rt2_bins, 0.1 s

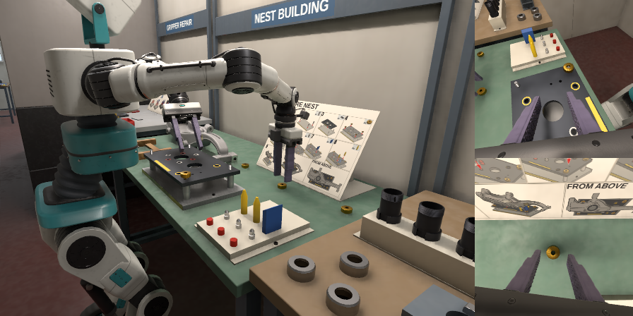R 536 -319 31, 0 0 -100, -16 -99 0, 53. L 292 -136 125, -13 -69 -71, -98 18 0, 52. Base. Camera -113 -1013 384, 53 79 -30, 83 -56 0

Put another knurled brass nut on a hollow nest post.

0 129 128 120 128 128 128 150 128 128 128 128 128 128 151 128 128 128
